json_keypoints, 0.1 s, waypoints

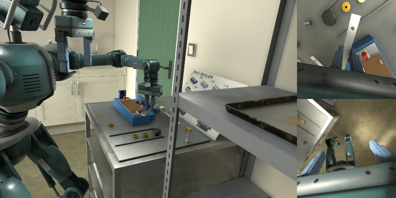R 379 -173 383, 0 0 -100, 0 -100 0, 110. L 512 243 120, 1 0 -100, -98 19 -1, 17. Base. Camera 681 -690 481, -18 93 -31, 98 20 5
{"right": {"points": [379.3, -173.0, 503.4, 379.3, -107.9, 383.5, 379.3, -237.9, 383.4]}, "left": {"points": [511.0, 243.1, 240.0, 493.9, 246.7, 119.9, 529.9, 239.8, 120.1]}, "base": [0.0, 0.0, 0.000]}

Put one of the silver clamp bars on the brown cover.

{"right": {"points": [379.1, -173.0, 504.3, 379.2, -107.9, 384.3, 379.2, -237.9, 384.3]}, "left": {"points": [488.3, 258.1, 239.4, 478.1, 259.2, 119.4, 498.4, 258.7, 119.4]}, "base": [0.1, -0.2, 0.000]}
